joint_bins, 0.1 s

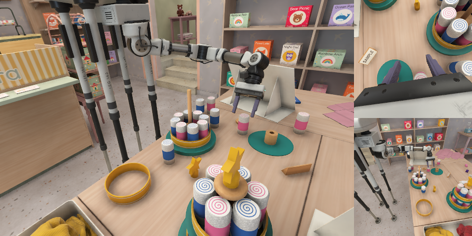R joints -63 77 87 87 71 76 66, 783 54 898, 3 -58 -81, -100 -6 0, 67. Torso joints 674. Base. Camera 1027 -643 1274, -58 66 -49, 77 63 -6

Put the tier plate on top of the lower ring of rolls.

134 126 127 112 129 123 127 154 128 128 128 128
